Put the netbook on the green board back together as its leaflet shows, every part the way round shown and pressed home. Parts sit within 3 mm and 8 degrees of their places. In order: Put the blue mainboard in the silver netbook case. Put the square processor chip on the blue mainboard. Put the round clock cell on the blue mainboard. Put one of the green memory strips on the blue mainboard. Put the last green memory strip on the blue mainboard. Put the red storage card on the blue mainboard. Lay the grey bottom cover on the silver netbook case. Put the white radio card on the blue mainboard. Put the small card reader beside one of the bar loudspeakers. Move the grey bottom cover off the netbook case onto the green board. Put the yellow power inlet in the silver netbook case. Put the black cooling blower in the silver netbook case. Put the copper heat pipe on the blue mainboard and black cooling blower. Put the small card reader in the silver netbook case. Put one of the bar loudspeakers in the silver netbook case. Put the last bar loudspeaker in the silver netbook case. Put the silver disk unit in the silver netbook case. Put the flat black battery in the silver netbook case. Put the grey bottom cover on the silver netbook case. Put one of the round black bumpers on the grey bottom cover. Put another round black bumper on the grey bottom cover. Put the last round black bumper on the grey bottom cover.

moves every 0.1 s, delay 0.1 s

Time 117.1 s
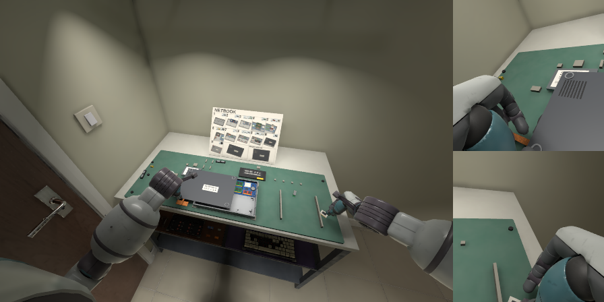C541 R616666344480596519574502568003t522541653i524576655m509554593e664582219 L442667368506600505557501418010t524463633i526421635m509446593e387646255 E513541

R496514504
R496514504
R498513503
R499510501
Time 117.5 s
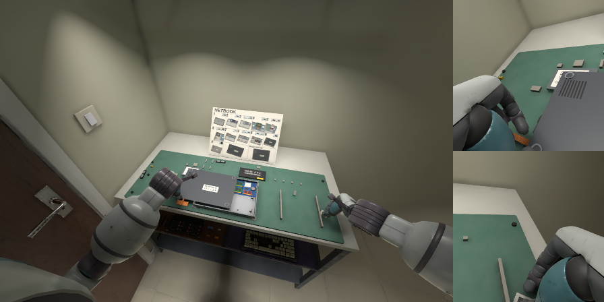C541 R615672345480596520574501567003t522541653i524576655m509554593e662586221 L442667368506600505557501418010t524463633i526420635m509446593e387646255 E513541

R500507500
R500504500
R500502500
hold
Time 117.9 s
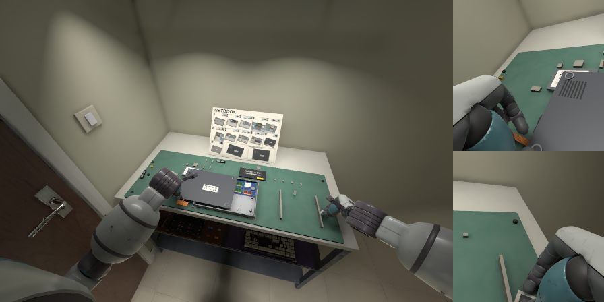C541 R615673346480596520574501567003t522541653i524576655m509554593e662587221 L442667368506600505557501418010t524463633i526420635m509446593e387646255 E513541

hold
Rt500502500i500499500
Rt499506500i500496500
hold
R501501500t500506499i501495500
Rt500508499i501495500
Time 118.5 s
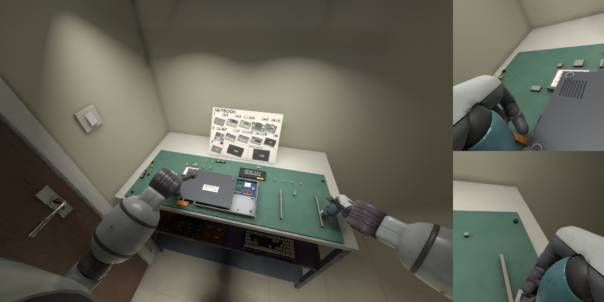C541 R615673345480596520574502567000t522544654i524572655m509554593e662587221 L442667368506600505557501418010t524463633i526420635m509446593e387646255 E513541

R502502501500500500500i501495500
Rt500503500i500498500
Rt500504498i500497498m500500499
Rt500507497i501493497m500499496
